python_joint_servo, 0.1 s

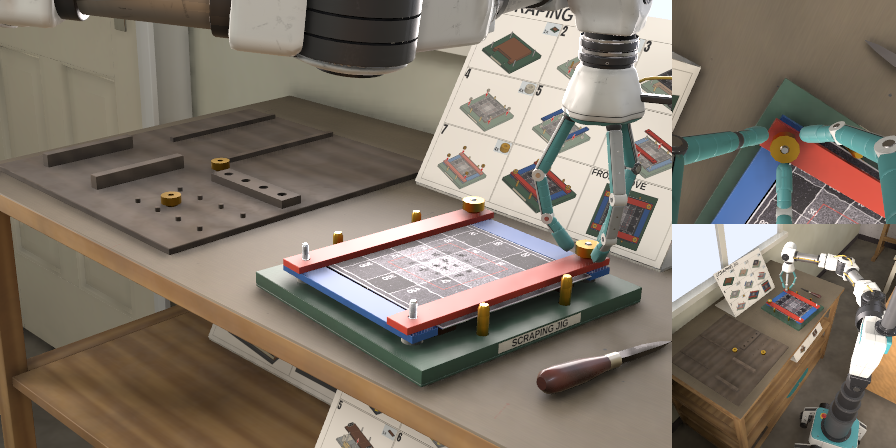R joints 76 69 -76 70 85 -88 -160, 555 -647 63, 0 1 -100, -94 33 0, 34, tips 0 -23 200, 21 12 200, -20 12 199. Torso joints 371. Base. Camera -529 -984 508, 80 49 -36, 52 -85 0
arm.servo_j([1.332, 1.197, -1.318, 1.224, 1.478, -1.535, -2.784])
arm.gripper.move(0.034)
arm.move_thumb(0.000, -0.023, 0.200)
arm.move_index(0.021, 0.012, 0.200)
arm.move_middle(-0.020, 0.012, 0.199)
torso.move(0.371)
base.move(0.000, 0.000, 0.000)

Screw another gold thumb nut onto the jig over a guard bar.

arm.servo_j([1.334, 1.193, -1.319, 1.216, 1.477, -1.542, -2.795])
arm.move_thumb(0.000, -0.023, 0.199)
arm.move_middle(-0.020, 0.012, 0.200)
